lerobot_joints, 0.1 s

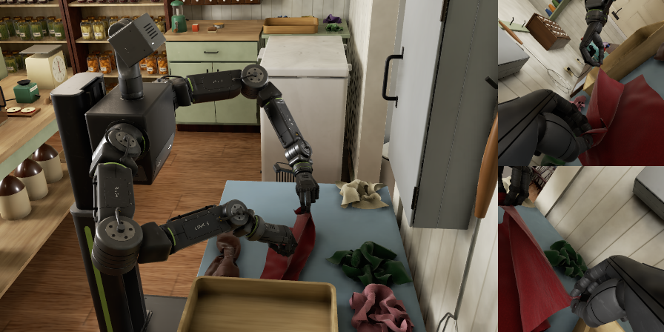R joints 53 73 -73 124 30 -42 55, 502 -236 871, 25 8 -97, 92 29 26, 0, tips 14 37 102, 20 47 104, 5 46 103, -9 36 47, -18 35 43. L joints 97 26 -135 85 37 23 52, 549 3 850, 10 -41 -91, -22 88 -42, 0, tips 14 -34 103, 20 -47 104, 6 -47 104, -9 -36 47, -18 -35 42. Torso joints 677. Base. Camera 561 -1253 1675, -13 87 -47, 99 13 -3
{"right_j1.pos": 53.0, "right_j2.pos": 72.7, "right_j3.pos": -72.7, "right_j4.pos": 124.0, "right_j5.pos": 29.8, "right_j6.pos": -42.0, "right_j7.pos": 55.2, "right_grip.pos": 0, "right_thumb_x.pos": 13.6, "right_thumb_y.pos": 37.1, "right_thumb_z.pos": 101.5, "right_index_x.pos": 19.5, "right_index_y.pos": 47.1, "right_index_z.pos": 104.0, "right_middle_x.pos": 5.4, "right_middle_y.pos": 45.7, "right_middle_z.pos": 103.5, "right_ring_x.pos": -8.5, "right_ring_y.pos": 36.3, "right_ring_z.pos": 46.8, "right_little_x.pos": -18.4, "right_little_y.pos": 35.3, "right_little_z.pos": 42.6, "left_j1.pos": 97.3, "left_j2.pos": 25.7, "left_j3.pos": -134.6, "left_j4.pos": 84.8, "left_j5.pos": 37.2, "left_j6.pos": 23.4, "left_j7.pos": 51.9, "left_grip.pos": 0, "left_thumb_x.pos": 13.7, "left_thumb_y.pos": -34.3, "left_thumb_z.pos": 102.5, "left_index_x.pos": 19.5, "left_index_y.pos": -46.7, "left_index_z.pos": 104.3, "left_middle_x.pos": 5.5, "left_middle_y.pos": -47.0, "left_middle_z.pos": 104.4, "left_ring_x.pos": -8.6, "left_ring_y.pos": -36.4, "left_ring_z.pos": 47.0, "left_little_x.pos": -18.4, "left_little_y.pos": -34.9, "left_little_z.pos": 42.3, "t1.pos": 676.5, "forward.pos": 0.0, "left.pos": 0.0, "turn_left.pos": 0.0}

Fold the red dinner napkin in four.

{"right_j1.pos": 55.5, "right_j2.pos": 71.0, "right_j3.pos": -72.9, "right_j4.pos": 119.0, "right_j5.pos": 34.1, "right_j6.pos": -38.0, "right_j7.pos": 49.8, "right_grip.pos": 1, "right_thumb_x.pos": 13.7, "right_thumb_y.pos": 39.0, "right_thumb_z.pos": 100.7, "right_index_x.pos": 19.2, "right_index_y.pos": 45.7, "right_index_z.pos": 103.5, "right_middle_x.pos": 5.4, "right_middle_y.pos": 45.1, "right_middle_z.pos": 103.4, "right_ring_x.pos": -9.0, "right_ring_y.pos": 35.9, "right_ring_z.pos": 46.4, "right_little_x.pos": -17.9, "right_little_y.pos": 34.5, "right_little_z.pos": 43.3, "left_j1.pos": 96.7, "left_j2.pos": 22.7, "left_j3.pos": -134.5, "left_j4.pos": 77.3, "left_j5.pos": 32.8, "left_j6.pos": 27.4, "left_j7.pos": 58.6, "left_grip.pos": 1, "left_thumb_x.pos": 13.7, "left_thumb_y.pos": -39.7, "left_thumb_z.pos": 100.5, "left_index_x.pos": 19.2, "left_index_y.pos": -44.1, "left_index_z.pos": 103.2, "left_middle_x.pos": 5.2, "left_middle_y.pos": -44.5, "left_middle_z.pos": 102.9, "left_ring_x.pos": -8.7, "left_ring_y.pos": -36.2, "left_ring_z.pos": 46.9, "left_little_x.pos": -18.2, "left_little_y.pos": -34.9, "left_little_z.pos": 42.2, "t1.pos": 676.5, "forward.pos": 0.0, "left.pos": 0.0, "turn_left.pos": 0.0}
